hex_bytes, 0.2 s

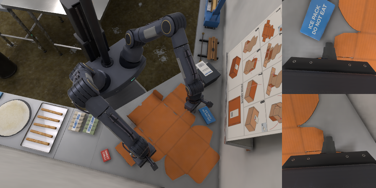R 24 932 33, 22 95 -21, -71 1 -70, 0. L 299 932 305, 22 95 -22, -71 0 -70, 0. Base. Camera 948, -2 91 41, 100 2 0

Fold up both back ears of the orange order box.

7F77E981E800800800FFF7F481C81C800800800FFC800800800
